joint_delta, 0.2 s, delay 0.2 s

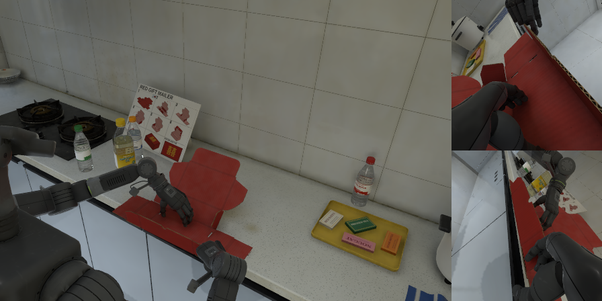R joints 11 34 9 119 72 -78 -48, 439 -248 823, 32 15 -94, 43 85 28, 28, tips 15 17 124, 15 76 125, 6 43 75, -10 40 66, -22 39 60. L joints 67 11 -52 69 74 -75 -48, 569 -26 817, 11 -1 -99, -2 100 -1, 85, tips 16 3 125, 21 -96 125, 4 -97 125, -12 -98 122, -27 -97 106. Torso joints 219. Base. Camera -220 -642 1702, 76 40 -51, 49 -87 4

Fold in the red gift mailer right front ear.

R549465461484390526623501t500501500i500500500m500500500r500501500l500500500 L491503504496505507487499t499498500i500500500m500501500r500500500l499498499 B500500500
